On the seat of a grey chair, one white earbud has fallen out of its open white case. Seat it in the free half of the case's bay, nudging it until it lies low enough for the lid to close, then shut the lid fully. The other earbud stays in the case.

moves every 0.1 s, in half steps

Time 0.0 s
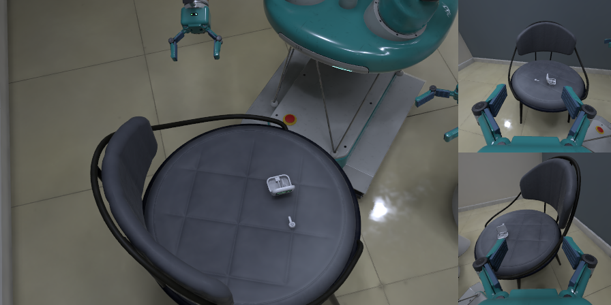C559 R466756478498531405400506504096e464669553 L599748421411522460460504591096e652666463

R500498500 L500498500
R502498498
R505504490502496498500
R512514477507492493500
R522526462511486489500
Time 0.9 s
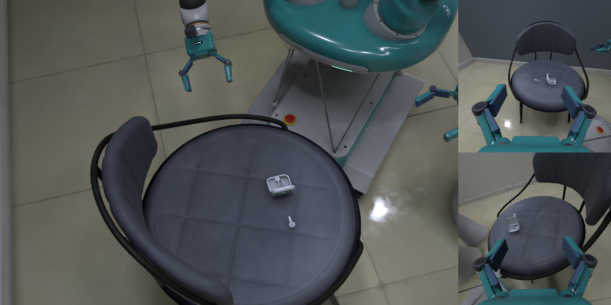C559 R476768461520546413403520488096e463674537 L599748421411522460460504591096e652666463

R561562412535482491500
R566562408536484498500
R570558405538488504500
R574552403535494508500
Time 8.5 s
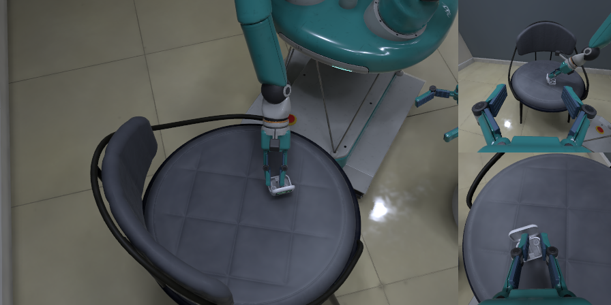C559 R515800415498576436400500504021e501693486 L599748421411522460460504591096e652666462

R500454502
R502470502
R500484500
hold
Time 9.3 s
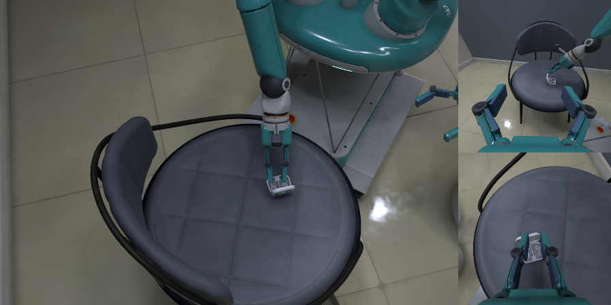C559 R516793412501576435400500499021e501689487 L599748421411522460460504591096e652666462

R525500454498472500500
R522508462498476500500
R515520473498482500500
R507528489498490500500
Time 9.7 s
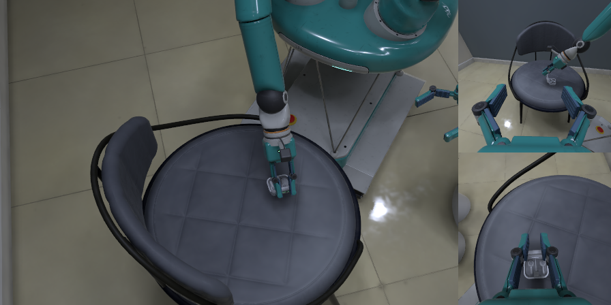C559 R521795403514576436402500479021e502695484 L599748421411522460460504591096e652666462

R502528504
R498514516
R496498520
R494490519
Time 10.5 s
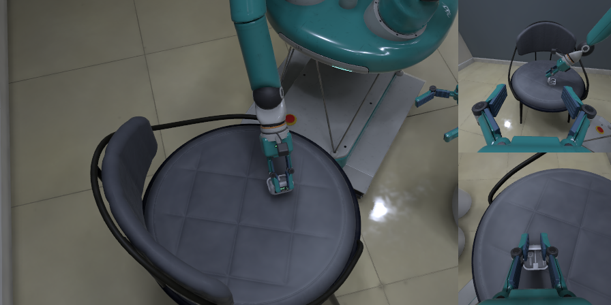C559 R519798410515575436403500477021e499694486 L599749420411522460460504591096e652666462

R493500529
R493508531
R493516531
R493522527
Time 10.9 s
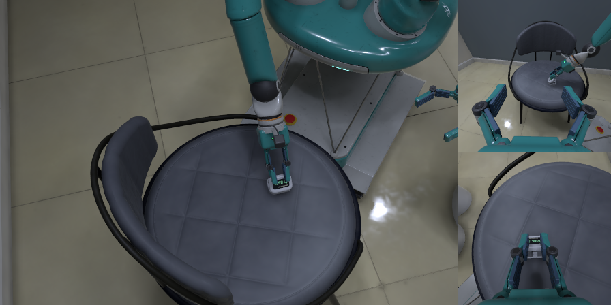C559 R518800416515575436403500477021e496694487 L599749421411522460460504591096e652666462

R496526522
R499524514
R499518506
hold
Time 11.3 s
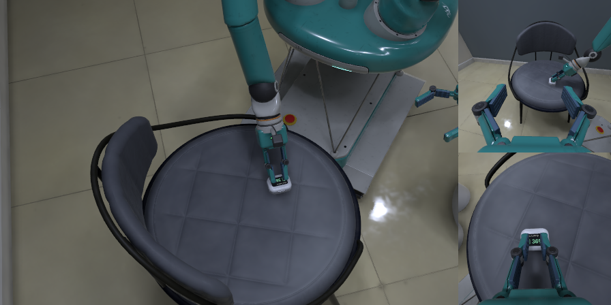C559 R517805420515575436403500477021e494697487 L599748421411522460460504591096e652666462

hold
R500500500
hold
R500496502
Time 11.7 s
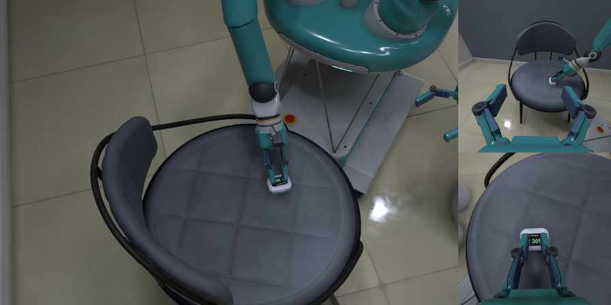C559 R517805420515575436403500477021e494697487 L599748421411522460460504591096e652666462

R497478506
R497456514500500500540
R495438528500500500540
R492432541500500500540
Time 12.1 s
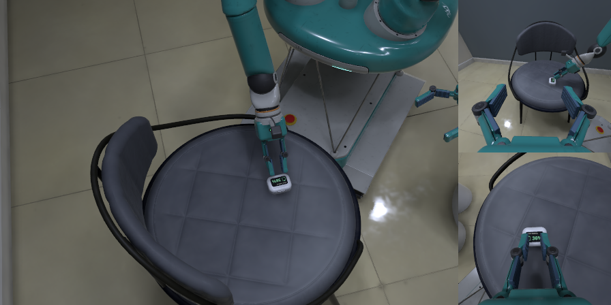C559 R516798423515575436403500477025e493690490 L599749420411522460460504591096e652666462

R489436545500500500540
R490444543500500500540
R493458531502500500540
R496474522502500500534
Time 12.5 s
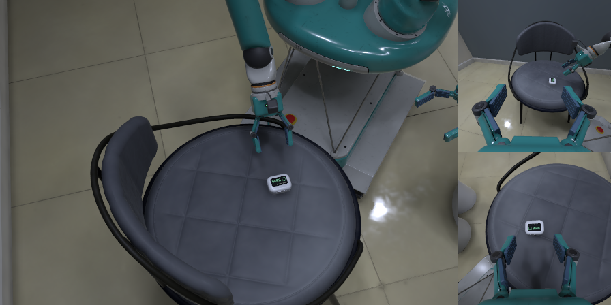C559 R514786432515575436403500478076e491678499 L599748421411522460460504591096e652666462

R499488510
hold
R500498500
hold
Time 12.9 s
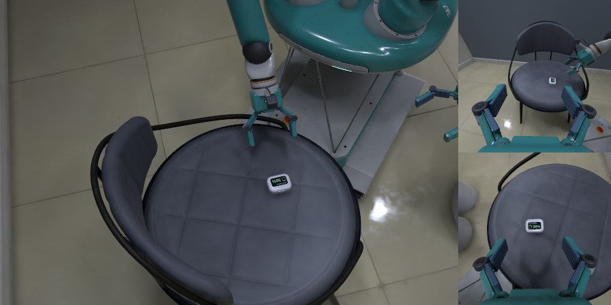C559 R514784433515576436403500477096e491676500 L599748421411522460460504591096e652666462

hold
hold
hold
hold
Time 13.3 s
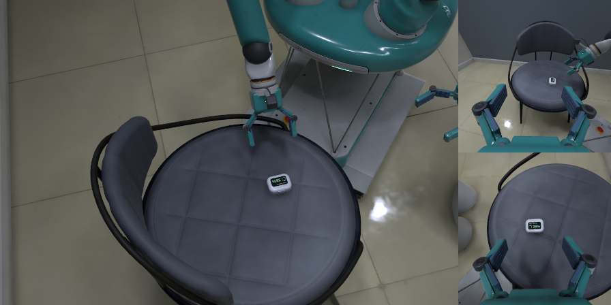C559 R514785433515576436403500477096e491676500 L599748421411522460460504591096e652666462

hold
hold
hold
hold
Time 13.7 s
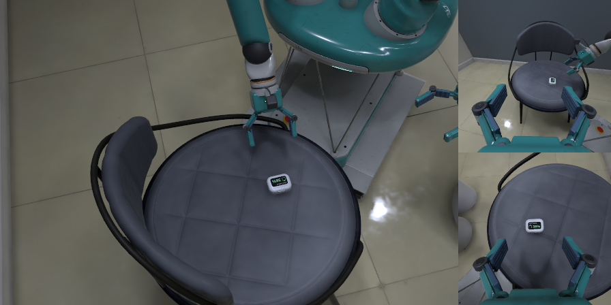C559 R514785433515576436403500477096e491676500 L599748421411522460460504591096e652666462

hold
hold
hold
hold
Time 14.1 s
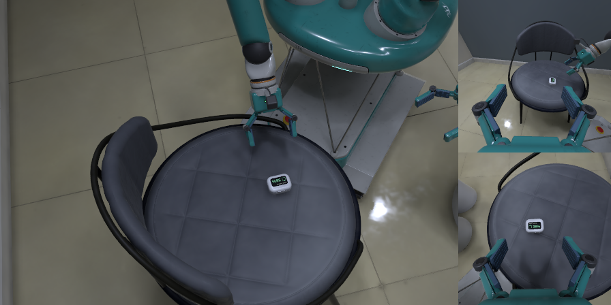C559 R514785433515576436403500477096e491676500 L599748421411522460460504591096e652666462

done
